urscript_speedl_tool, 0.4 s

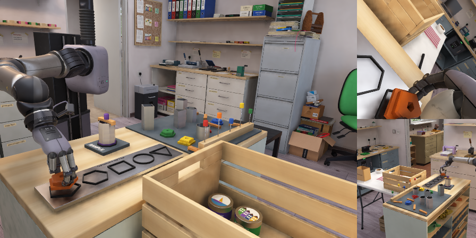R -244 291 493, 0 100 0, 74 0 -67, 37, tips 13 13 105, 21 62 105, 5 63 105, -8 36 47. Base. Camera 340, 1 28 96, 100 -5 0

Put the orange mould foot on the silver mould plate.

speedl(in_tool([0.000, 0.001, 0.008, 0.00, 0.00, 0.00]), a=5)
rq_move(184)
set_thumb([0.003, 0.002, 0.000])
set_index([0.000, 0.000, 0.000])
set_middle([0.000, 0.000, 0.000])
set_ring([0.000, 0.000, 0.000])
set_base([0.000, 0.000, 0.000])
